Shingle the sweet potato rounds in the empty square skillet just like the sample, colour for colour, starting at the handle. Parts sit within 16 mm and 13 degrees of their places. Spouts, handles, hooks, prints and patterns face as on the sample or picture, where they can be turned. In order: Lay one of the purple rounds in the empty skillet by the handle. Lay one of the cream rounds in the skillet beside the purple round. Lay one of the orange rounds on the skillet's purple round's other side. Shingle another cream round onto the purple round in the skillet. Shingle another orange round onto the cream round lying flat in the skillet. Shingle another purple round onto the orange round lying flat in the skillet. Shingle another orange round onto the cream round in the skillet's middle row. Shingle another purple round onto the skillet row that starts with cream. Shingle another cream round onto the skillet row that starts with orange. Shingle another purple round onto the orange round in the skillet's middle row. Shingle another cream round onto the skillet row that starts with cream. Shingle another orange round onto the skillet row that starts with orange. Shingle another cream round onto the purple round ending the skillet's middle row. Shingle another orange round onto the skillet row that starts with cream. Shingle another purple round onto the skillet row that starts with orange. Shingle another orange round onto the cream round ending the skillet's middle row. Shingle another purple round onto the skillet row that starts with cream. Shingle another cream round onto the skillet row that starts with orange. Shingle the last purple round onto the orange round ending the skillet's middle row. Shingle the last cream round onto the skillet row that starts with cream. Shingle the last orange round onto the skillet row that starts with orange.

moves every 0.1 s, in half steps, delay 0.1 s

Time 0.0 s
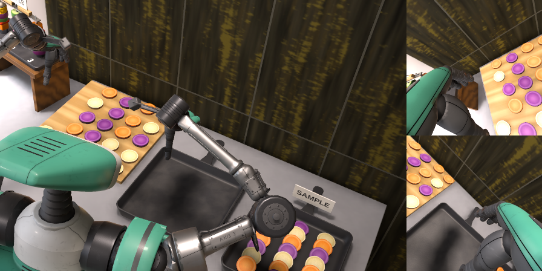C544 R509758511500600499528501596096t515488623i521606624m504606625r487607622l472604602e566742440 L421751569501600500471500404096t515512623i521394624m504394625r487393622l472396602e353751510

hold
R500498500
R499492498 L500502500
R499486498e499500507 Le496492495
R499480498e497496508 Le493484490
R499474498e497488504 Le491480486
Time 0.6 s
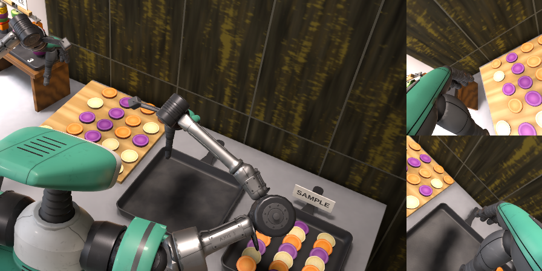C544 R509757511500600499528501596096t515488623i521606624m504606625r487607622l472604602e566742441 L421751570500600500471500404096t515512623i521394624m504394625r487393622l472396602e353750510

R501472497e496482502 Le491482486
R499468498e497476499 L500502500e491478486
R499466498e495472498 Le488474484
R500464500e495470498 Le488472484
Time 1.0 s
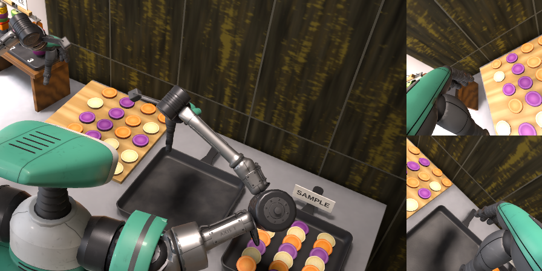C544 R509750510500600499528501596096t515488623i521606624m504606625r487607622l472604602e565738442 L421751569501600500471500404096t515512623i521394624m504394625r487393622l472396602e351746507

R501460502502500499500e494466496 Le490470485
R500458500e495462494 Le490468485
R499458498e494464496 Le491472486
R500458500e493470503 Le492478488
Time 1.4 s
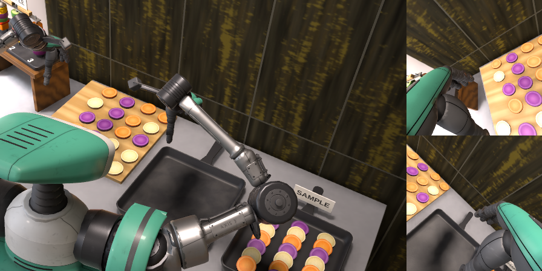C544 R509741511501600500528500596096t515488623i521606624m504606625r487607622l472604602e564731441 L421751570500600500471500404096t515512623i521394624m504394625r487393622l472396602e349739504

R501458502e493470503 Le495476489
R501460502e495464498 Le494470487
R500464500e495462494 L500498500e493466486
R499466498e497462493 Le493464486
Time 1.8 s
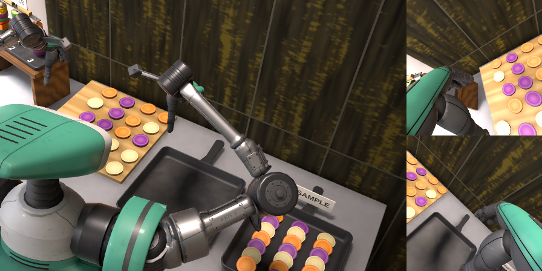C544 R509732511501600500528500596096t515488623i521606624m504606625r487607622l472604602e562724441 L421751570501600500471500404096t515512623i521394624m504394625r487393622l472396602e347733501

R499470498498500501500e497466495 L499500498e492468488
R501474502e496474497 Le496476491
R502480504e498486501
R501480502e498484501 L501496502e497484495
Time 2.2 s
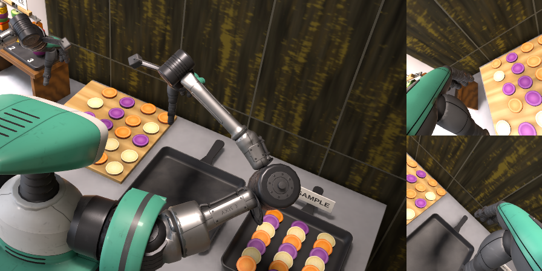C544 R509726511500600499528501596096t515488623i521606624m504606625r487607622l472604602e562717440 L421751569500600500471500404096t515512623i521394624m504394625r487393622l472396602e346727499

R500490500 L499500498e496490495
hold
hold
hold
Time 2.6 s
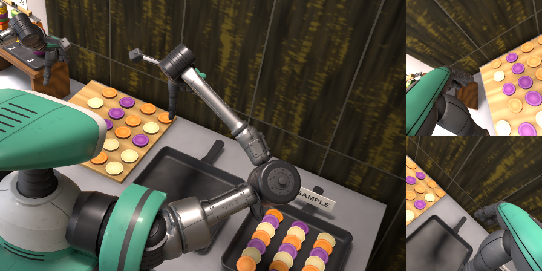C544 R509723511500600499528501596096t515488623i521606624m504606625r487607622l472604602e561715440 L421751569500600500471500404096t515512623i521394624m504394625r487393622l472396602e345725498

hold
hold
hold
B500501494
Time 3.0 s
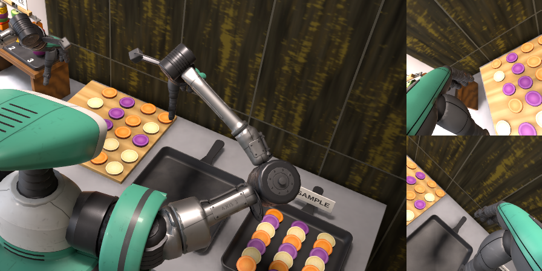C544 R509723511500600499528501596096t515488623i521606624m504606625r487607622l472604602e561715440 L421751569501600500471500404096t515512623i521394624m504394625r487393622l472396602e345725498

B500504483
B500507471
B500509460
B500511449
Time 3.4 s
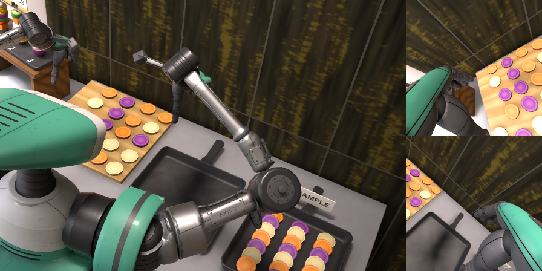C544 R513723507500600499534501594096t515488623i521606624m504606625r487607622l472604602e561715435 L428751571501600500465500406096t515512623i521394624m504394625r487393622l472396602e348725503

B501513440
B501515433
B501516428
B501517424
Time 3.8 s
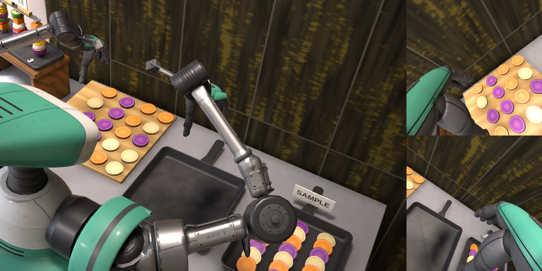C544 R523723494500600499551501586096t515488623i521606624m504606625r487607622l472604602e557715416 L451751573501600500448500414096t515512623i521394624m504394625r487393622l472396602e359725520

L500498500 B501517423
B501517423
B501516426
B501515430
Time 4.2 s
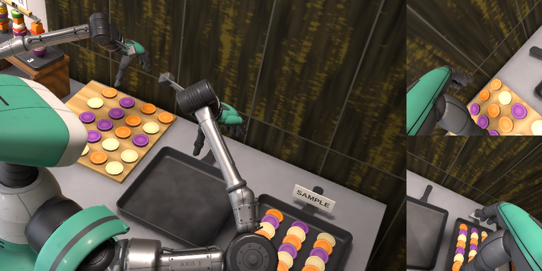C544 R531723477500600499569501572096t515488623i521606624m504606625r487607622l472604602e546715393 L480751569500600500430500429096t515512623i521394624m504394625r487393622l472396602e378725539

B501514436
B500513443
B500510453
B500508464
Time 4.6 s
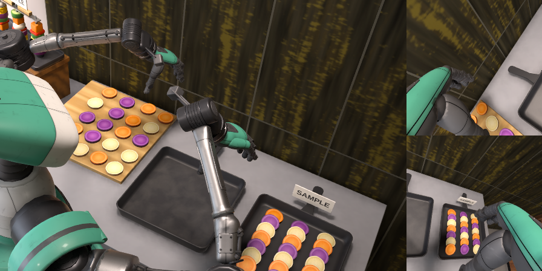C544 R535723461500600499581501558096t515488623i521606624m504606625r487607622l472604602e534715375 L502751562500600500418500443096t515512623i521394624m504394625r487393622l472396602e397725551

B500506475
B500503487
hold
hold
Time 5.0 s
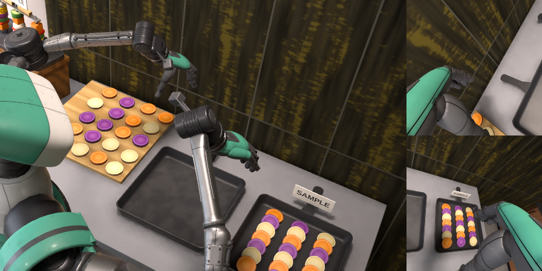C544 R536723456500600499585501553096t515488623i521606624m504606625r487607622l472604602e527715368 L509751558500600500414500448096t515512623i521394624m504394625r487393622l472396602e405725555

hold
hold
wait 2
Li499500500m500508500r500503501
Li497500500m500530494r500525500l501510505
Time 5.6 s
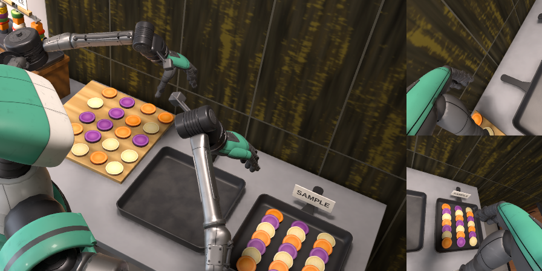C544 R536723456500600499585501553096t515488623i521606624m504606625r487607622l472604602e528715368 L509751558500600500415500448096t515512623i521394624m504394625r487393622l472396602e405725555

Li495500500m501553474r501555484l504540505
Li495500500m502551453r502559458l507562483
Lm502530457r502538446l506552457
Lm501509475r501512462l503524456
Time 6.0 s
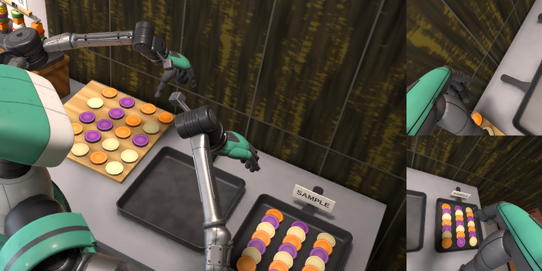C544 R536723456500600499585501553096t515488623i521606624m504606625r487607622l472604602e527715368 L509751558500600500415500448076t515512623i516395624m505447600r488448605l476438606e405725555

Ll500502475
Ll500499491
Lr501500499l500499497
hold
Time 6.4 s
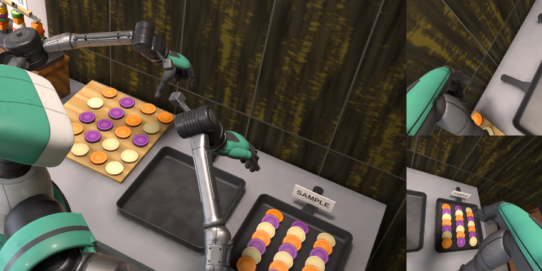C544 R536723456500600499585501553096t515488623i521606624m504606625r487607622l472604602e528715368 L509751558500600500415500448072t515512623i515395624m506456575r489460567l478461562e405725555

Ll501500498
hold
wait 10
L500500500501502502500
L498502501502506504500
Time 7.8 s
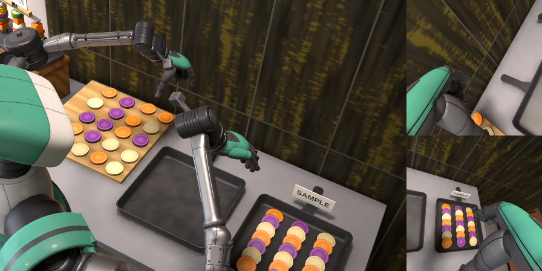C544 R536723456500600499585501553096t515488623i521606624m504606625r487607622l472604602e527715368 L509751558500600500414500448072t515512623i515395624m506456575r491460566l479461559e405725555

L495506504502510508500e506508499
L493512508503516510500
L491516509502524514500e506520499
L488518512504530518500e513526498
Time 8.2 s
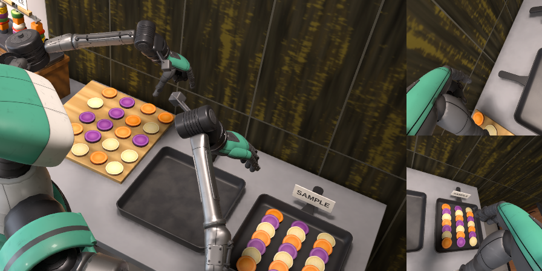C544 R536723456500600499585501553096t515488623i521606624m504606625r487607622l472604602e527715368 L507753559494600502410495457072t515512623i515395624m506456575r491460566l479461559e406726555

L486524513502536519500e514528498
L483528515501542520500e512530497
L479532517501546520500e509532496
L476536516498552519500e511534495
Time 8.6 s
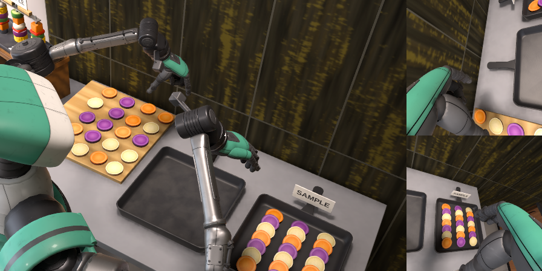C544 R536723456500600499585501553096t515488623i521606624m504606625r487607622l472604602e527715368 L504758563481598507403482484072t515512623i515395624m506456575r491460566l479461559e409732555

L473540517494556516500e510540493
L471546518493558512500e509546491
L470550517490560507500e506546490
L469554515488560503500e504544489
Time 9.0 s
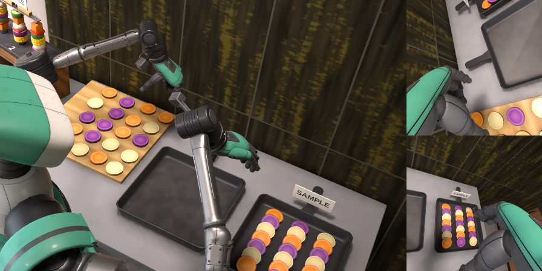C544 R536723456500600499585501553096t515488623i521606624m504606625r487607622l472604602e528715368 L498768566475596512407473525072t515512623i515395624m506456575r491460566l479461559e411740553

L467554514487558500500e503542488
L468554511484556494500e500540487
L469554508484552490500e496538487
L470552508485546487500e496536487
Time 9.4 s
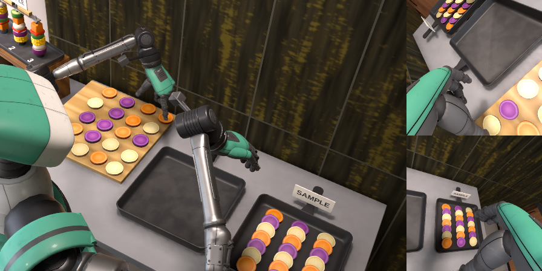C544 R536723456500600499585501553096t515488623i521606624m504606625r487607622l472604602e528715368 L491780569483598510426480564072t515512623i515395624m506456575r491460566l479461559e411749550

L471546505485540487500e498532487
L473540504488534488500e497528488
L479534501489526487500e496524491
L485526501490520489500e497516493
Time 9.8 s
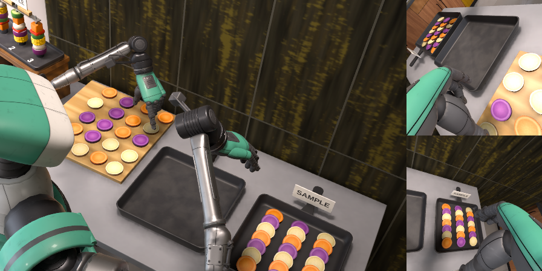C544 R536723456500600499585501553096t515488623i521606624m504606625r487607622l472604602e528715368 L485790570495600504445494583072t515512623i515395624m506456575r491460566l479461559e410757548

L488518499495514494500e497510495
L493510499498506496500e498506496
L497504499499502498500
L500500500
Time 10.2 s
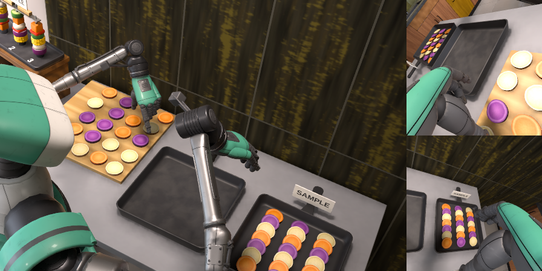C544 R536723456500600499585501553096t515488623i521606624m504606625r487607622l472604602e528715368 L483793570500600500452500588072t515512623i515395624m506456575r491460566l479461559e409759546

hold
hold
hold
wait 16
L500512500t500495502i500511502
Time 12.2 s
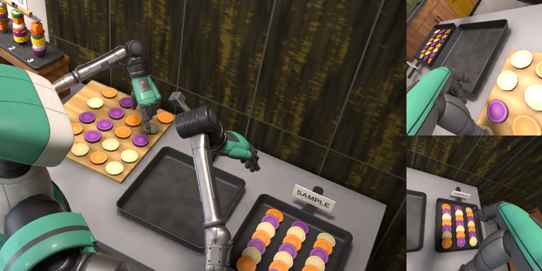C544 R536723456500600499585501553096t515488623i521606624m504606625r487607622l472604602e527715368 L483793570500600500452500588072t515512623i515395624m506456575r491460566l479461559e409759546

L500528500t500490501i500516500
L500544500t500489501i500514498
L500550500t500489500i500505500
L500550500t500495500i500501499
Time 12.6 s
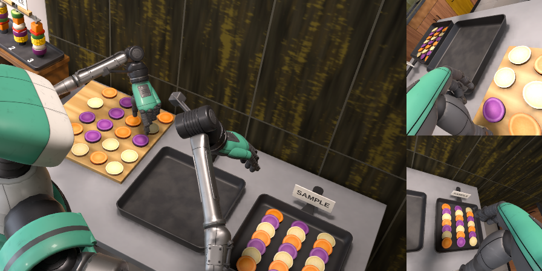C544 R536723456500600499585501553096t515488623i521606624m504606625r487607622l472604602e527715368 L483800570500600500452500588053t515502624i515411623m506456575r491460566l479461559e409761546

L500540500t500496499
L500522500t500496499i500502500
Lt500493500i500506499m500500498r499500498l500500499
L499500498t500500499i500500499m500500499r499500500l500500501
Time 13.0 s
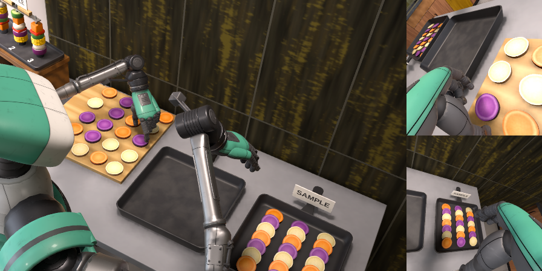C544 R536723456500600499585501553096t515488623i521606624m504606625r487607622l472604602e527715368 L483807570500600500452500588046t515495624i515412624m506456575r491460566l479461559e409763544

Lt503501498l500500501
L500502500t502503498m500500501
L500516496t499501499
L499532489t497500500
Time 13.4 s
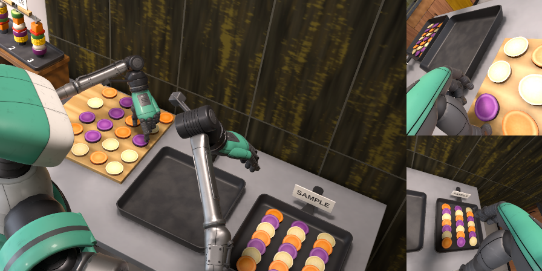C544 R536723456500600499585501553096t515488623i521606624m504606625r487607622l472604602e527715368 L483808570500600500452500588046t518495622i515412622m506456574r490460566l479461560e409763544

L500536491
L501530497
L500524500
L500518500
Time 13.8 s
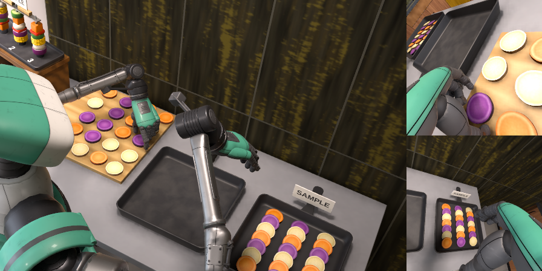C544 R536723456500600499585501553096t515488623i521606624m504606625r487607622l472604602e527715368 L483815568500600500452500588046t515495622i515412622m506456574r490460567l479461560e409766543

Lt502501500
Li500500501
hold
Lt502500500
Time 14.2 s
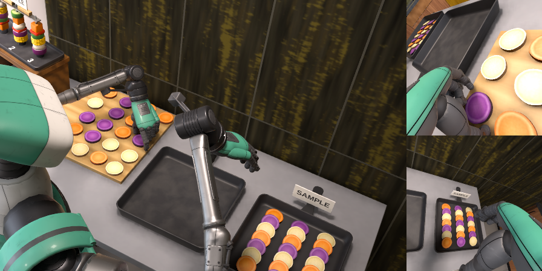C544 R536723455500600499585501553096t515488623i521606624m504606625r487607622l472604602e527715368 L484816568501600500452500588047t515495622i515412623m506456574r490460567l479461560e409766542

L498510501t500498498i500502496
L498512501t500494492i500508487
L500514500t501488485i501512486
L501514497t501487487i501509490
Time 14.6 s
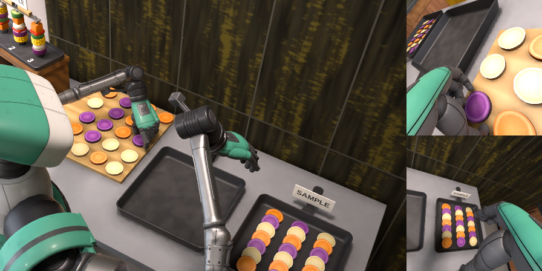C544 R536723455500600499585501553096t515488623i521606624m504606625r487607622l472604602e527715368 L483817568500600500452500588039t515492617i515419614m506456574r490460567l479461560e409766542

L500510500t500497499i500501501m500500499r500500499l500500499
L500508500t499499503i500502502m500500497r500500497l500500498
L500510500t499500504l501500497
L500514500t499496500i500505498m500500497r500500497
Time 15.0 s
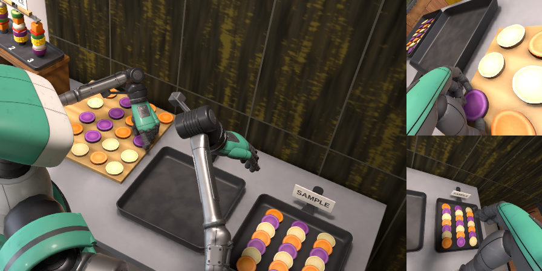C544 R536723455500600499585501553096t515488623i521606624m504606625r487607622l472604602e527715368 L483818568500600500452500588033t516486611i516421611m506456572r490460565l478461559e410766542

L498516501t500495499m500500497r500500497l501500497
L498516501i501505498m500500497r500500497
Lt500493500i501506498m500500497r500500497l500500498
L500514500t500493500i501506498m500500497r500499497l500499498
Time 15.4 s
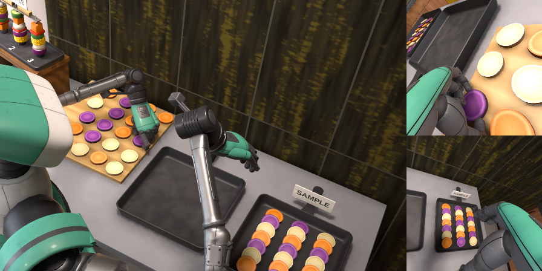C544 R535723455500600499585501553096t515488623i521606624m504606625r487607622l472604602e527715368 L483819568500600501452499588032t515486610i516422610m506456569r490460562l479461556e410767542

Lm500500497l500499498
L500510500t501493500i501506498m500500497r500499497l500499498
L502494499
L503476496t501491498i501507497m500499498r500499498l500499498
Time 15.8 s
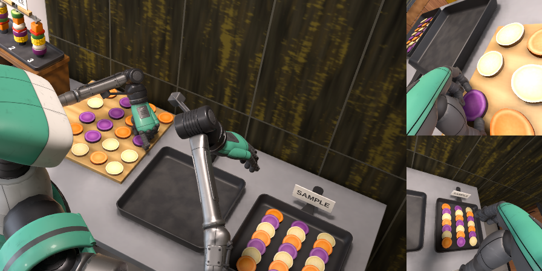C544 R536723455500600499585501553096t515488623i521606624m504606625r487607622l472604602e527715368 L483819568500600501452499588031t516486609i516424608m506456565r490459558l478460553e410767542

L510464493
L513462489
L509476491m500500499r500499499
L503492496
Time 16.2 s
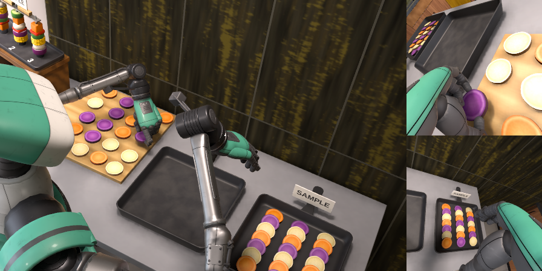C544 R536723456500600499585501553096t515488623i521606624m504606625r487607622l472604602e528715368 L485812567500600500452500588030t516484609i516424608m506455563r490458557l478459551e410766543

hold
hold
L518488487500498500500
L538478473500496500500
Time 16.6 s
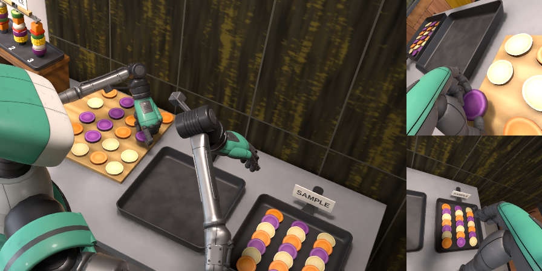C544 R536723456500600499585501553096t515488623i521606624m504606625r487607622l472604602e527715368 L486812567500600500452500588030t516484609i516424608m506455563r490458556l478459551e410766543

L557478457502490499500
L572486447504484498500
L581492439503480496500
L587496436503476496500
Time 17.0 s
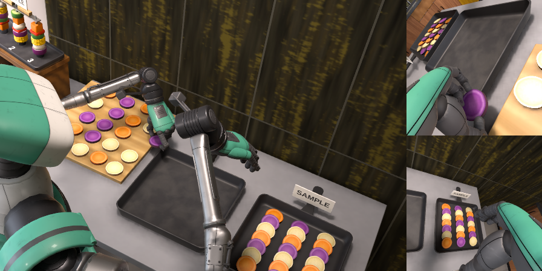C544 R536723456500600499585501553096t515488623i521606624m504606625r487607622l472604602e527715368 L499808557501600501445499583030t516484609i516424608m506455563r490458556l478459551e415767541

L589500435503474496500
L589502435505474496500
L585512437505474496500
L581526441505474496500
